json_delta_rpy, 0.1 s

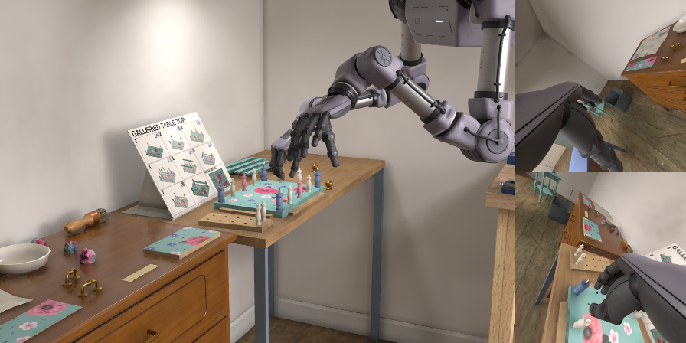R 352 -367 124, 5 1 -100, 94 35 5, 24, tips 15 27 124, 22 67 126, 5 66 125, -11 40 66, -27 38 60. L 465 287 315, 12 34 -93, -88 -40 -26, 96, tips 15 12 123, 26 -105 124, 5 -106 125, -16 -106 122, -40 -102 103. Base. Camera 866 1571 604, -21 -95 -23, -98 22 -1

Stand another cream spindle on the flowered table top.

{"right": {"position": {"x": 13.2, "y": 16.0, "z": -1.0}, "grip": 0.26}}
